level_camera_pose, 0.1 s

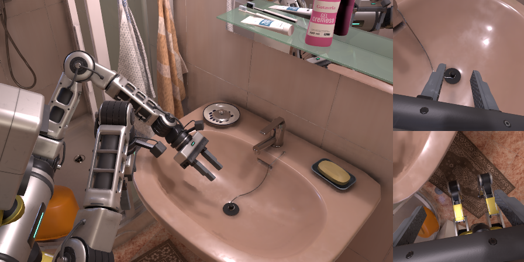R -164 673 614, 0 100 0, 2 0 -100, 110. L 52 820 803, 72 57 -38, -47 0 -88, 41. Camera 1653, 0 64 77, 100 0 0
R459668403500600500502500400110 L513705451572557462453500412041

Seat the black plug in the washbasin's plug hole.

done
